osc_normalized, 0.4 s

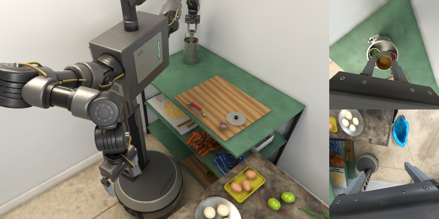R 372 -515 465, 0 0 -100, 0 -100 0, 110. L -64 842 265, 0 0 -100, 92 39 0, 43. Base. Camera 721 -780 1163, -40 60 -70, 85 52 -4

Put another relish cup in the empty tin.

[0.000, 0.000, 0.000, 0.000, 0.000, 0.000, -1.00, -0.037, 0.061, -0.050, 0.002, -0.009, -0.017, 0.32, 0.000, 0.000, 0.000]
